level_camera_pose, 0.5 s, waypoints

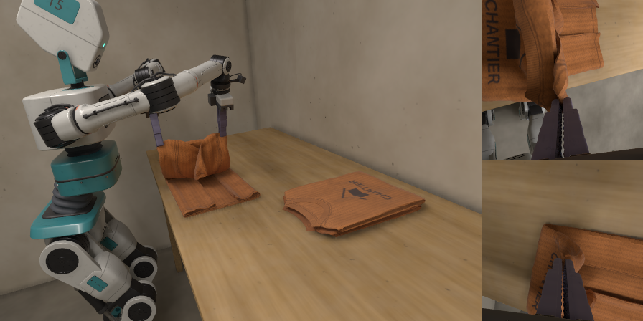R -101 289 1196, -10 96 27, 34 29 -89, 4. L -326 289 1125, 15 90 -40, 32 -43 -85, 4. Base. Camera 1284, -3 32 95, 99 10 0
R475572549490596527534529411004 L419572531515590460532457415004 B500500500

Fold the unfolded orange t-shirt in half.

R481580535489595529534531411001 L424580517517588455531452418000
